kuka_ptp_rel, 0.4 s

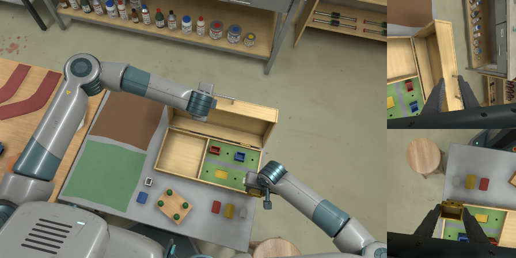R joints 85 76 -108 131 -107 74 58, 405 -396 167, 0 0 -100, 0 100 0, 55. L joints 97 1 -98 94 -116 84 7, 660 -125 340, 54 0 -84, 84 1 54, 35. Torso joints 837. Base. Camera 137 -209 1265, 39 10 -92, 26 -97 0

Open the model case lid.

R: PTP_REL {A1 -1.64, A2 -5.57, A3 0.10, A4 -1.44, A5 -1.19, A6 -1.21, A7 5.02}
R: GRIP(50.5)
L: PTP_REL {A1 0.30, A2 10.35, A3 2.40, A4 9.63, A5 7.99, A6 1.72, A7 -2.27}
L: GRIP(38.7)
